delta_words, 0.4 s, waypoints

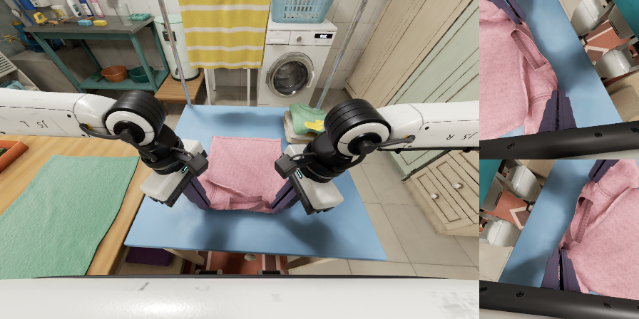R 95 397 154, -24 97 -6, -24 0 97, 4. L -93 396 164, 20 98 -8, -38 0 -92, 2. Base. Head 0 52. Camera 1227, 0 79 61, 100 0 0

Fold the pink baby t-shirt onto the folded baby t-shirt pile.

R right 2 down 1 near 6 open 15 L left 2 down 1 near 7 tipaway 0 open 10 B500500500
